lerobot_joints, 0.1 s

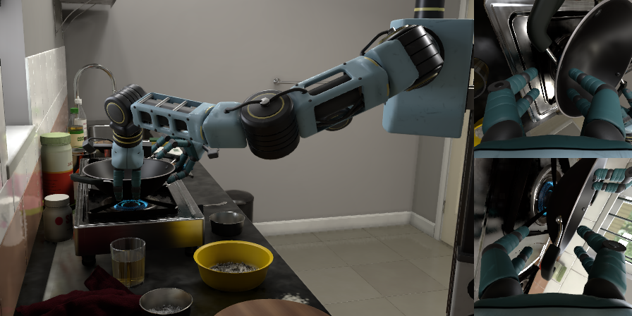R joints 50 7 -53 57 -110 30 131, 668 75 174, 54 70 -46, 5 52 85, 70, tips 19 -43 131, 19 43 131, -19 43 131, -19 -43 131. L joints 56 37 -43 59 -105 75 -52, 642 271 172, 28 -40 -87, 43 -76 49, 44, tips 18 30 131, 19 -30 131, -19 -30 131, -19 31 131. Torso joints 820. Camera 10 1209 493, 36 -91 -22, -93 -37 2
{"right_j1.pos": 49.9, "right_j2.pos": 7.2, "right_j3.pos": -53.2, "right_j4.pos": 56.8, "right_j5.pos": -109.8, "right_j6.pos": 30.3, "right_j7.pos": 130.7, "right_grip.pos": 63, "right_thumb_x.pos": 18.7, "right_thumb_y.pos": -42.9, "right_thumb_z.pos": 131.0, "right_index_x.pos": 18.6, "right_index_y.pos": 43.2, "right_index_z.pos": 131.2, "right_middle_x.pos": -18.6, "right_middle_y.pos": 43.4, "right_middle_z.pos": 131.2, "right_ring_x.pos": -18.6, "right_ring_y.pos": -42.6, "right_ring_z.pos": 131.1, "left_j1.pos": 55.7, "left_j2.pos": 36.8, "left_j3.pos": -42.8, "left_j4.pos": 59.3, "left_j5.pos": -104.6, "left_j6.pos": 74.7, "left_j7.pos": -52.3, "left_grip.pos": 40, "left_thumb_x.pos": 18.4, "left_thumb_y.pos": 30.4, "left_thumb_z.pos": 130.6, "left_index_x.pos": 18.6, "left_index_y.pos": -30.3, "left_index_z.pos": 131.5, "left_middle_x.pos": -18.6, "left_middle_y.pos": -30.3, "left_middle_z.pos": 130.7, "left_ring_x.pos": -18.6, "left_ring_y.pos": 30.8, "left_ring_z.pos": 131.3, "t1.pos": 820.2}

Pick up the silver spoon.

{"right_j1.pos": 47.7, "right_j2.pos": 12.6, "right_j3.pos": -53.2, "right_j4.pos": 65.9, "right_j5.pos": -113.2, "right_j6.pos": 31.9, "right_j7.pos": 136.6, "right_grip.pos": 63, "right_thumb_x.pos": 18.7, "right_thumb_y.pos": -42.7, "right_thumb_z.pos": 130.7, "right_index_x.pos": 18.6, "right_index_y.pos": 43.6, "right_index_z.pos": 131.2, "right_middle_x.pos": -18.6, "right_middle_y.pos": 43.0, "right_middle_z.pos": 130.6, "right_ring_x.pos": -18.6, "right_ring_y.pos": -42.6, "right_ring_z.pos": 131.1, "left_j1.pos": 55.8, "left_j2.pos": 38.9, "left_j3.pos": -42.2, "left_j4.pos": 62.2, "left_j5.pos": -103.8, "left_j6.pos": 76.4, "left_j7.pos": -51.1, "left_grip.pos": 40, "left_thumb_x.pos": 18.4, "left_thumb_y.pos": 30.5, "left_thumb_z.pos": 130.3, "left_index_x.pos": 18.6, "left_index_y.pos": -30.1, "left_index_z.pos": 131.5, "left_middle_x.pos": -18.6, "left_middle_y.pos": -30.3, "left_middle_z.pos": 130.4, "left_ring_x.pos": -18.6, "left_ring_y.pos": 30.7, "left_ring_z.pos": 131.4, "t1.pos": 820.2}
